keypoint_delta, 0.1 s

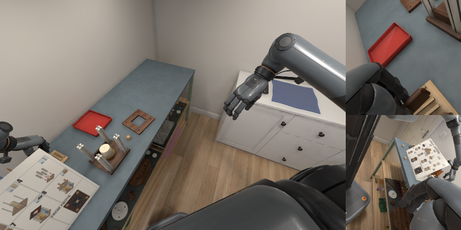R 263 399 362, 0 100 -1, -86 0 -50, 64, tips 17 6 124, 27 87 125, 6 87 125, -16 87 121. L -628 627 290, -18 97 -15, -40 -21 -89, 4, tips 17 -37 123, 24 -58 125, 6 -56 125, -13 -54 121. Base. Camera 722, 0 76 65, 100 0 0

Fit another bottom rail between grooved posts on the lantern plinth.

R501500499503499503495499499t500499500i500500500m500500500r500500500 L504441502503502503499500495t504469486i498519492m500509496r500505498 B500500500
